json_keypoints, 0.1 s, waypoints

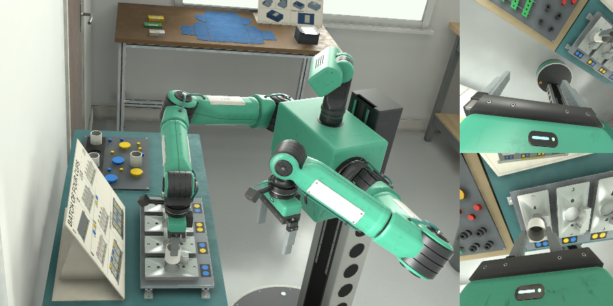R 605 114 121, -1 0 -100, -34 -94 1, 41. L 474 380 336, 0 0 -100, 0 -100 0, 110. Camera 1173 1302 1228, -44 -74 -51, -89 45 12
{"right": {"points": [605.7, 114.7, 241.0, 615.3, 142.8, 120.9, 594.9, 85.5, 121.2]}, "left": {"points": [474.4, 380.4, 456.3, 474.2, 315.5, 336.3, 474.1, 445.5, 336.3]}}

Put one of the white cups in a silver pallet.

{"right": {"points": [604.6, 111.2, 219.5, 612.9, 136.6, 99.8, 595.7, 88.3, 99.3]}, "left": {"points": [474.2, 380.9, 456.1, 474.2, 316.1, 336.1, 474.0, 446.1, 336.2]}}
